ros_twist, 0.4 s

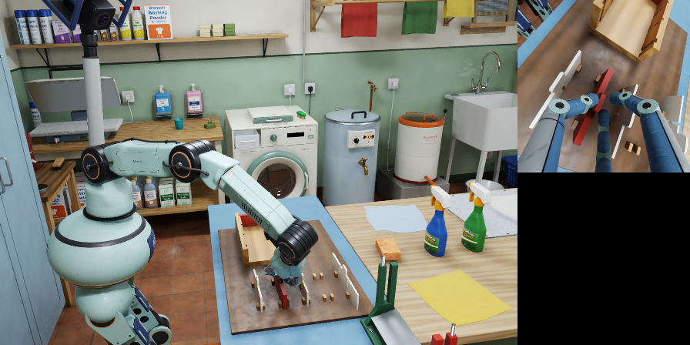R 451 -364 84, 5 61 -79, 100 -9 -1, 20, tips 0 -17 146, 16 9 147, -16 9 147. Base. Camera 151 -1335 787, 22 91 -36, 97 -25 -3

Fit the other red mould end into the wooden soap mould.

twist: {linear: {x: 0.000, y: 0.000, z: -0.025}, angular: {x: 0.00, y: 0.00, z: 0.00}}
gripper: {position: 0.007}
thumb: {thumb_x: 0.000, thumb_y: 0.007, thumb_z: 0.001}
index: {index_x: -0.006, index_y: -0.005, index_z: 0.000}
middle: {middle_x: 0.014, middle_y: -0.008, middle_z: 0.000}
cmd_vel: {linear: {x: 0.000, y: 0.000}, angular: {z: 0.000}}
